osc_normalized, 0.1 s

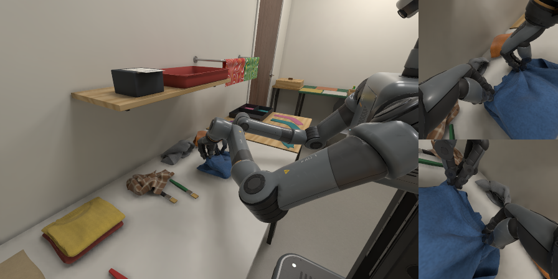R 650 -121 805, 0 10 -100, 93 37 4, 0, tips 16 37 124, 24 50 125, 6 49 125, -13 47 121. L 633 8 859, -1 -10 -99, -93 37 -3, 0, tips 15 -41 125, 24 -53 126, 6 -53 126, -13 -47 121. Base. Camera 232 672 1317, 47 -77 -43, -85 -53 2

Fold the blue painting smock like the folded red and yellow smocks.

[0.000, 0.000, 0.025, 0.000, 0.000, 0.000, 1.00, 0.000, 0.000, 0.000, 0.000, 0.000, 0.000, 0.000, 0.000, 0.000, 0.000, 0.000, 0.000, -0.005, 0.003, 0.011, 0.000, 0.000, 0.000, 1.00, 0.000, 0.000, 0.000, 0.000, 0.000, 0.000, 0.000, 0.000, 0.000, 0.000, 0.000, 0.000, 0.000, 0.000, 0.000]
